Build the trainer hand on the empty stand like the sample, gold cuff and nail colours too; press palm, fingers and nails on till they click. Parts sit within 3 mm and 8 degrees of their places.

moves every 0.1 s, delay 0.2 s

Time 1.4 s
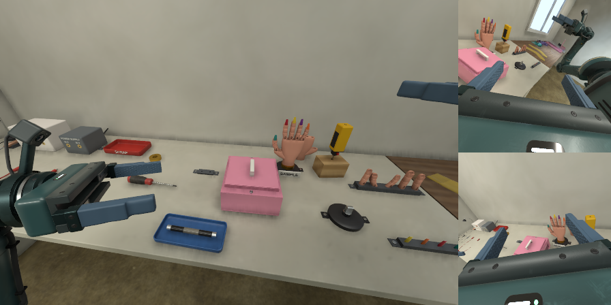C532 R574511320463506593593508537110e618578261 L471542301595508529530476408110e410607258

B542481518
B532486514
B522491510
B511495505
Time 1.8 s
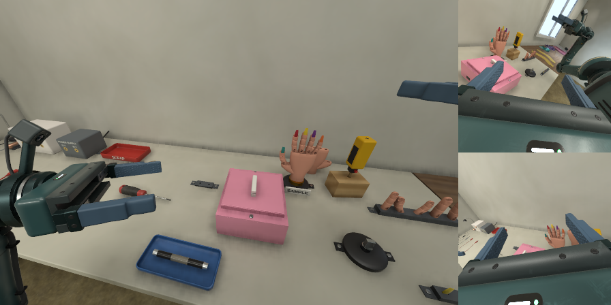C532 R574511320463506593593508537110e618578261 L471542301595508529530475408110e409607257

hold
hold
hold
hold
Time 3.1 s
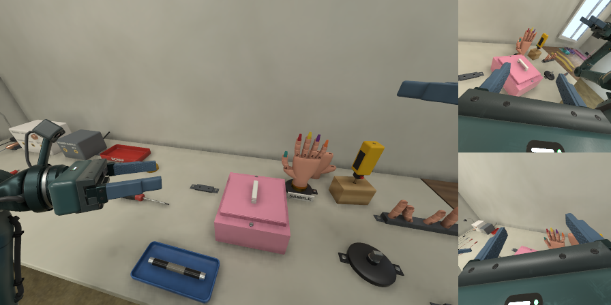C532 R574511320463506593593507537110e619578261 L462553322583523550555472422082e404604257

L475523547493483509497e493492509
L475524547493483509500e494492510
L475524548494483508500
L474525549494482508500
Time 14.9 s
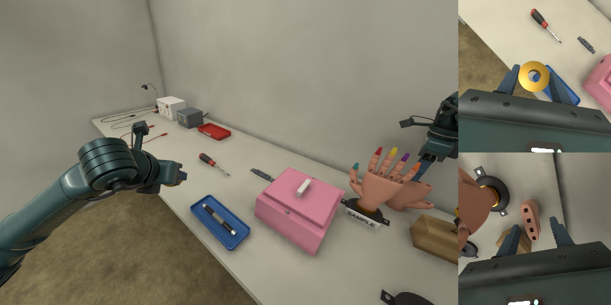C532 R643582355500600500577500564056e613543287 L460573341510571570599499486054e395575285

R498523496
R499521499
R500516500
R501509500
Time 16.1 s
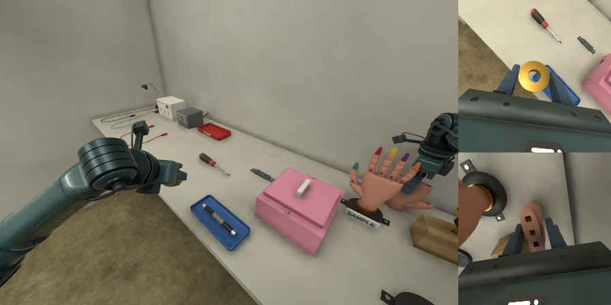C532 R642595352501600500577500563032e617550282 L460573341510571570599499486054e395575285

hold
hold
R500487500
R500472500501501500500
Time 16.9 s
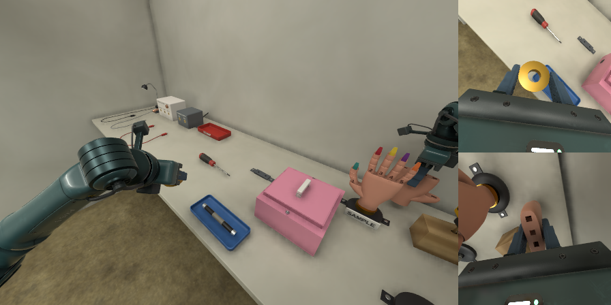C532 R643582352501600502579498561028e616543283 L460573341510571570599500486054e395575285

R502449500509513496500
R499456499511514497500
R497464497513515497500
R496470497513515497500
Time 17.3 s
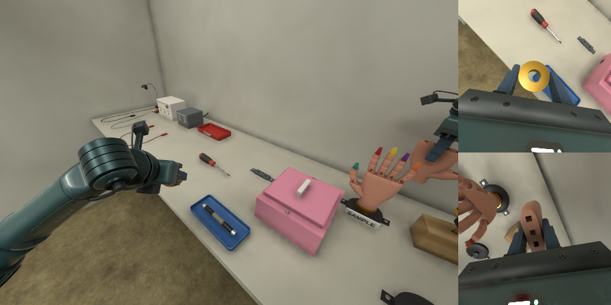C532 R644560352508599512588488546028e618536280 L461573341510571570599499486054e395575285

R494474497513515497500
R493476497513515498500
R493477495513515498500
R493478494513515498500
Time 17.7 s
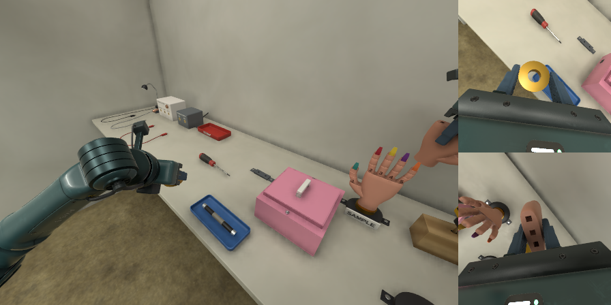C532 R642548351516595528595477522028e623537273 L460573341510571570599499486054e395575284

R493479493513515499500
R492479491512515499500
R490478489512515500500
R488478486512516501500
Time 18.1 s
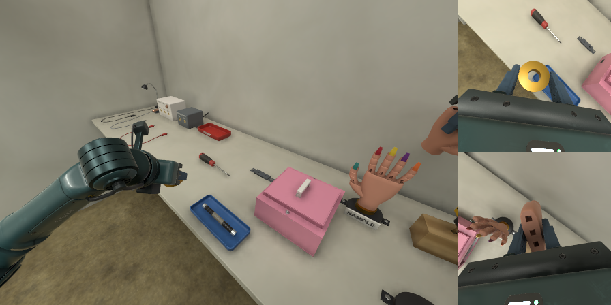C532 R639539349525588541596474496028e626538267 L460573341510571570599499486054e395575285

R487479482512516502500
R486480478512516503500
R483482475512516505500
R479484473511515507500
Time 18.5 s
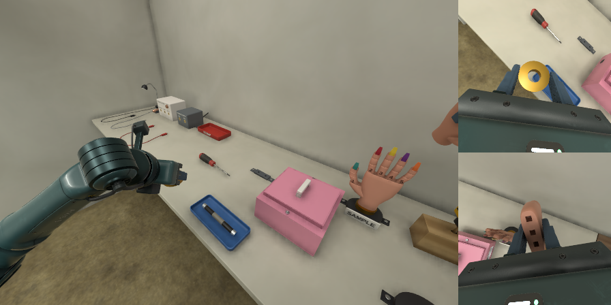C532 R634530342534580549593478470028e629538262 L460573341510571570599499486054e395575285

R475489475510514508500
R471495478510514510500
R467502482509513512500
R463508486509512514500
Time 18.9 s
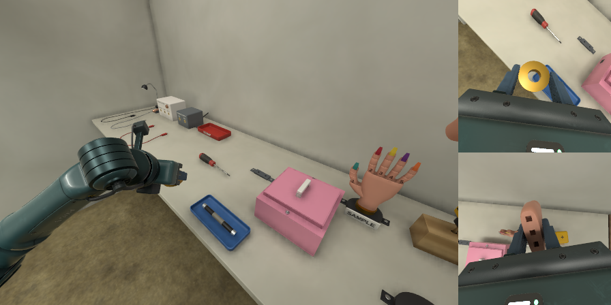C532 R625524331538576554586494449028e630538257 L460573341510571570599499486054e395575285

R460514491509511515500e501500495
R458517493508510515500
R457518494508510515500
R456518495509510516500
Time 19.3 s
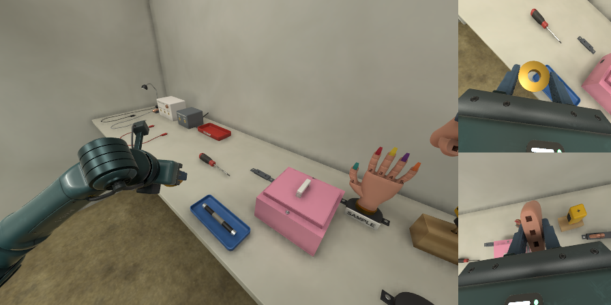C532 R609528326532575558575517436028e631538255 L461573341510571570599499486054e395575285

R457517495509510516500
R459517494508509515500
R466514495507508512500
R474510497505506509500
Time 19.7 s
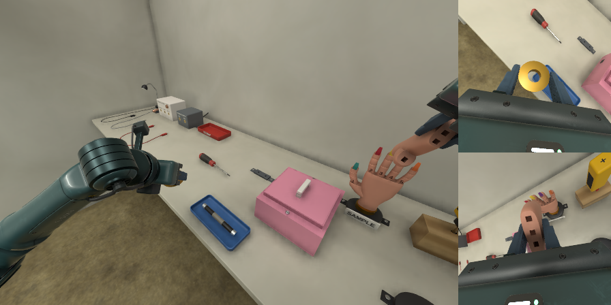C532 R591536324524574563559541430028e630540258 L460573341510571570599500486054e395575284

R486505499503503506500
hold
hold
hold
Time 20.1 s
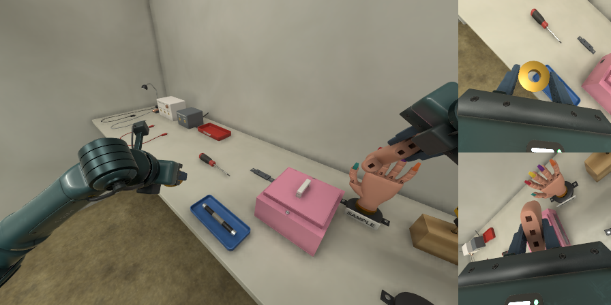C532 R582540323520572566548551429028e629541260 L461573341510571570599499486054e395575284

B500500499
R500499499 B498497494
B495492484
B490486472
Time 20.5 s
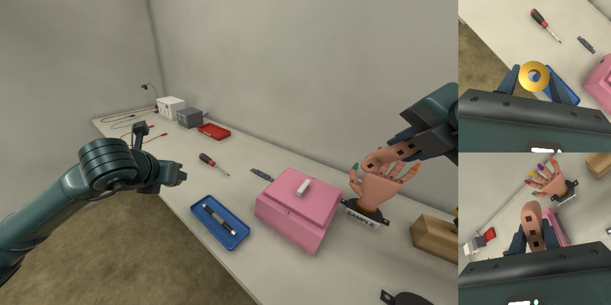C532 R583540323520573566549551429028e629541260 L461573341510571570599499486054e395575284

B485480460
B481475450
B478471442
B476468435
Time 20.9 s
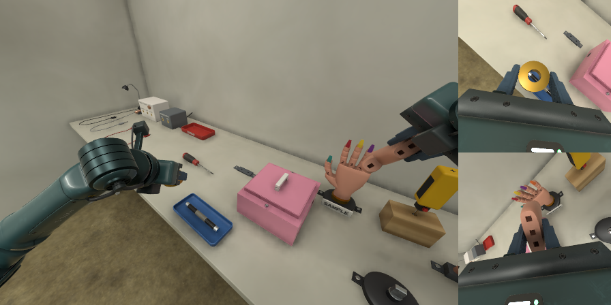C532 R583540322520572566549551429028e629541260 L461573341510571570599499486054e395575284

B474466431
B473465429
B473465428
B474465430
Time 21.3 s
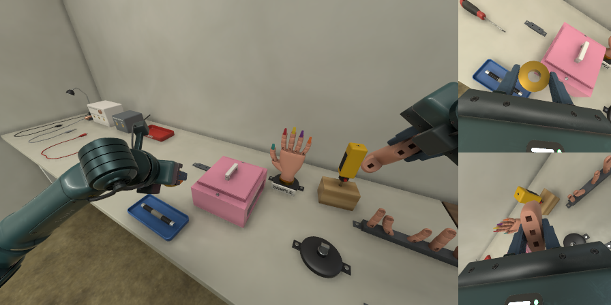C532 R583540322520572566549551429028e629541260 L460573341510571570599500486054e395575284

B475467434
B477471440
B480475447
B484479457
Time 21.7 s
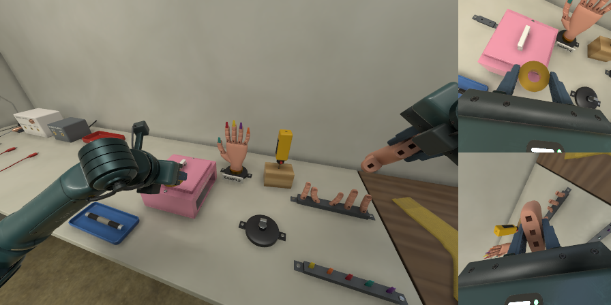C532 R582540322520572566548551429028e629541260 L460573341510571570599500487054e395575285

B489484468
B493490480
hold
hold
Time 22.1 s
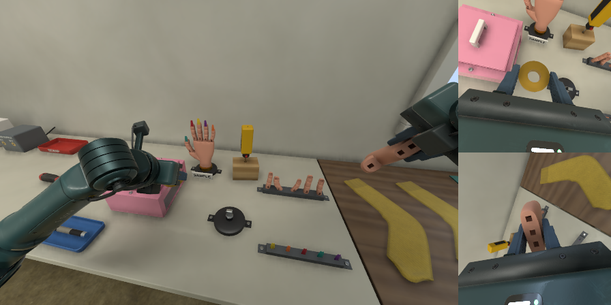C532 R582540322520572566548551429028e629541260 L460573341510571570599500487054e395575285

hold
hold
hold
hold
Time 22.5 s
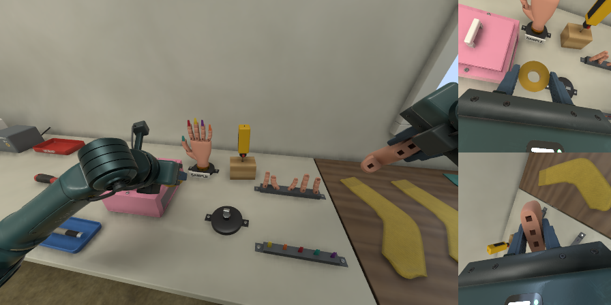C532 R582540322520572566549551429028e629541260 L460573341510571570599499486054e395575284

hold
L511505495e502495505
L524512489e505490511
L536517484e512487518
L543520480500501500500e520486523
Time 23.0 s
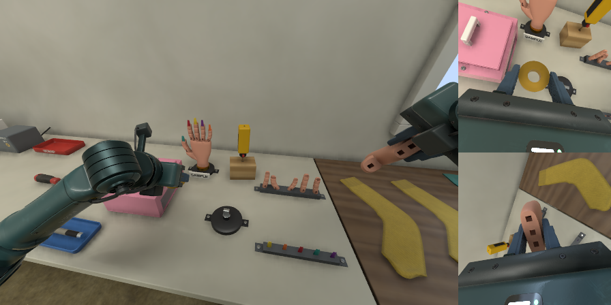C532 R583540322520572566549551429028e629541260 L465575339510570570599500487054e396573287

L546523479e527484526
L545526479e530485525
L540532481e530488521
L535537484499501500500e527491517
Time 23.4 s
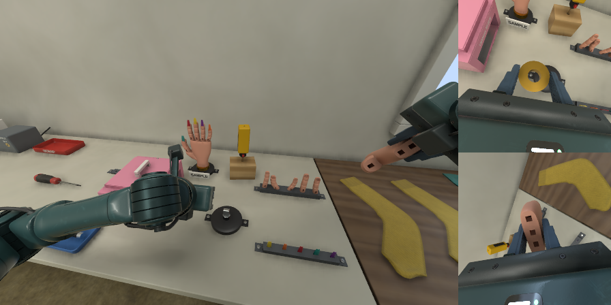C532 R582540322520572566549551429028e629541260 L483585331510570571599500486054e406567297

L526534488e522492513
L518526491e517494509
L509514495e509497504
L503505498e503500501
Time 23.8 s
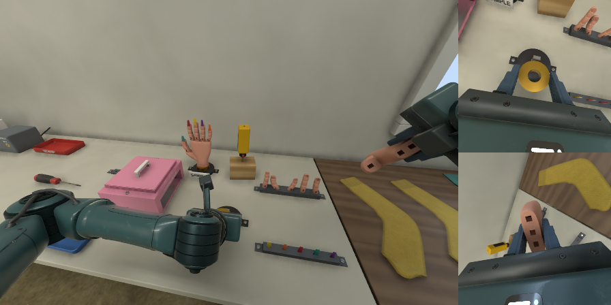C532 R582540322520572566549551429028e629541260 L495598325510570570599500486054e416564302

Le501500500
hold
L500499502
L500499510e499491502
